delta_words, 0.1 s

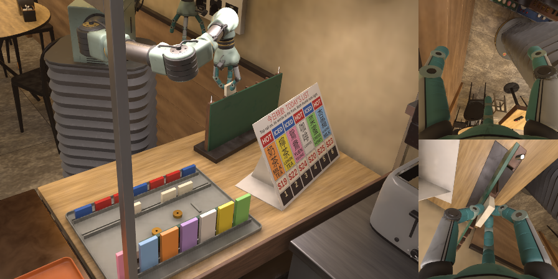R 105 718 1481, 13 99 0, -70 9 71, 12, tips 0 -17 146, 9 7 145, -10 7 145. L -64 686 1901, 0 100 0, -9 0 -100, 142, tips 0 82 147, 71 -41 147, -71 -41 147. Base. Camera 974, 3 54 84, 100 -5 0

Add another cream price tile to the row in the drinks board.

R right 2 down 9 tipnear 1 tipleft 2 close 12t500505498i499497499m502497499 L right 0 B500500500
